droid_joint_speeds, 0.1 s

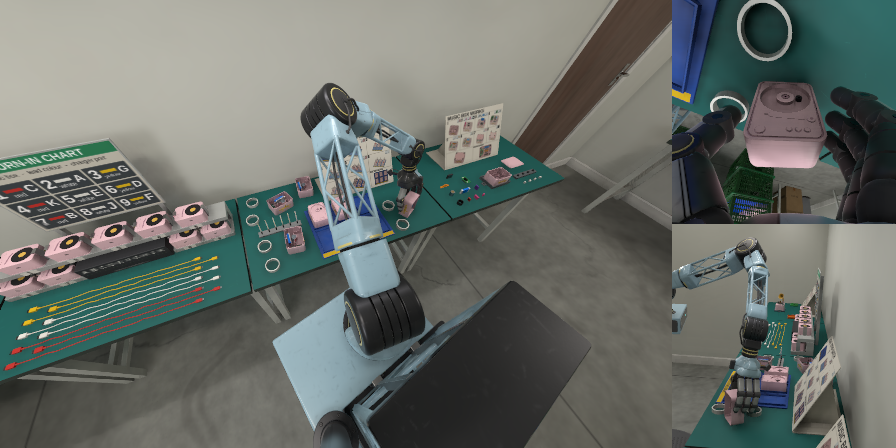R joints 15 63 -55 98 49 51 -15, 431 -565 882, -20 -6 -98, 30 -96 0, 101, tips 0 -63 176, 30 61 178, 0 61 178, -30 61 178. Torso joints 556. Camera 1 161 1699, 49 -34 -80, -57 -82 0

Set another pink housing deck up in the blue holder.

[-0.30, 0.40, -0.28, -0.25, -0.42, 0.26, 0.56, 0.33, 0.000, 0.000, 0.000, 0.000, 0.000, 0.000, 0.000, 0.000, 0.000, 0.000, 0.000, 0.000, 0.000]
